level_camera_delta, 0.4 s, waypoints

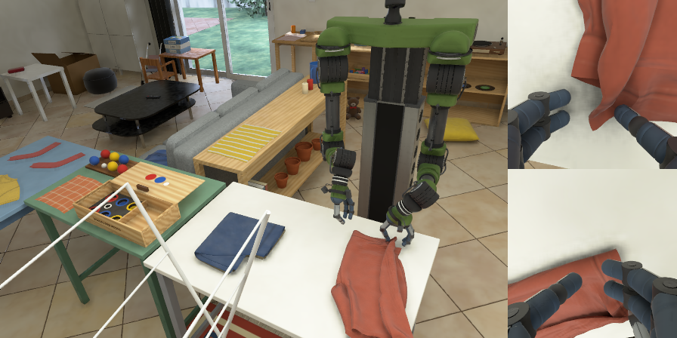R 266 970 1172, 17 98 -11, 65 -3 76, 19, tips 0 -19 146, 12 17 147, -12 18 147. L 455 1050 1118, 0 100 0, -93 0 36, 42, tips 0 30 146, 12 -29 147, -12 -29 147. Base. Camera 1852, -5 52 85, 100 9 0

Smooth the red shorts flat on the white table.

R500500500500500500501t500500500i500500500m500500500 L499500500500500500489t500495500i500505500m500506500 B500500500
